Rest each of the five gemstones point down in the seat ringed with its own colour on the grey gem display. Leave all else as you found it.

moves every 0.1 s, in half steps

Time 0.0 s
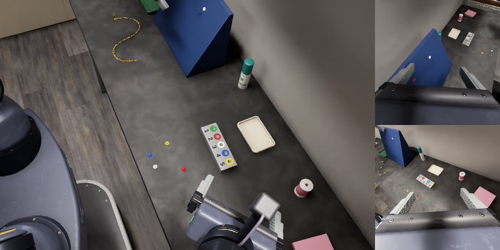C560 R528635295528564571589510456110e440567237 L500638421560565454436504423110e406577402

R498498499500500500460 L498498499500500500460
R498502504499500502460 L499498493496500498460
R498506510498498504460 L501498483493500497460
R491514524495496506500 L504500464486498493500
R484524539491494509460 L507500439474498490460
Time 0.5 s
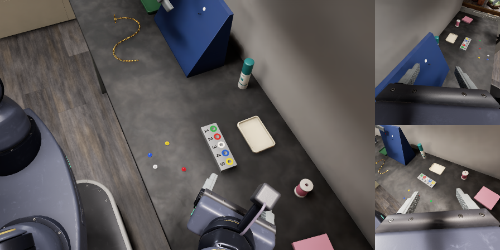C560 R527637299524567570590512457082e442567238 L501638416563559449437500422077e405577402

R474534554486492511460 L510500414467496486460
R465542563484492510460 L511500397463496485460
R457548566482492509460 L510502385461496484462
R451552565480490508473 L511504379459496485500
R451554561480490504500 L512504382459496485500
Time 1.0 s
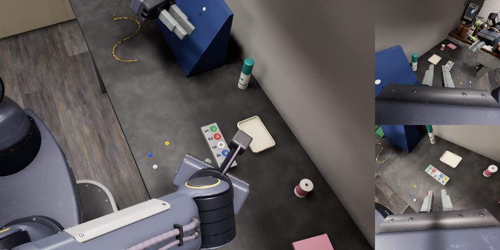C560 R517650316512580559592514463019e451567242 L505639387571529436439481423018e402576402

R451560556481490502500 L511504383459496483500
R454564551480490499500 L513506389459496483500
R458568542479490497500 L517506399461496484500
R465568532478490494500 L518506416461498484500
R477562520481490493500 L518506433465498485500
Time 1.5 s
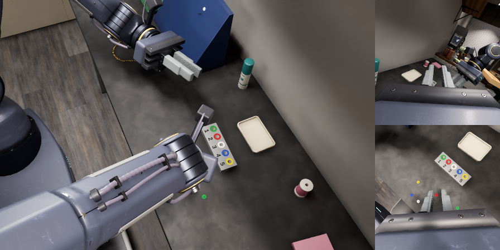C560 R506668328510589544595505469019e461567252 L509641361575494434437463432018e412584408

R486550511486492493500 L515506454472496489500
R492534503491496496500 L510502474481498493500
R496516500495498497500 L505500489491500496500
R498506499
hold
